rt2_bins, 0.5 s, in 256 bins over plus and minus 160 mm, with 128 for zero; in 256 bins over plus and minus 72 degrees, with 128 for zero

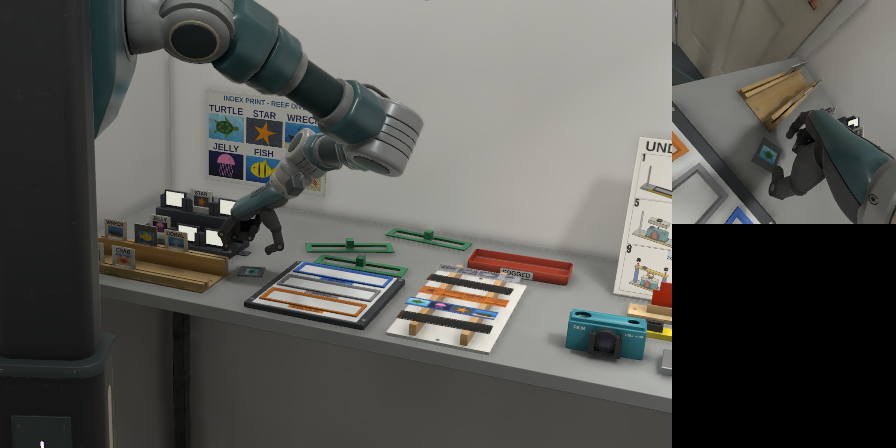R 492 -213 38, 8 -1 -100, 8 100 0, 31, tips 16 15 110, 16 78 112, 7 44 74, -10 40 66, -22 39 59. Base. Camera -1188 -323 651, 95 -2 -31, -1 -100 4

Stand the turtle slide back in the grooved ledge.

0 128 128 119 128 128 128 184 128 130 122 128 127 124 127 128 128 127 128 128 129 127 129 128 128 128
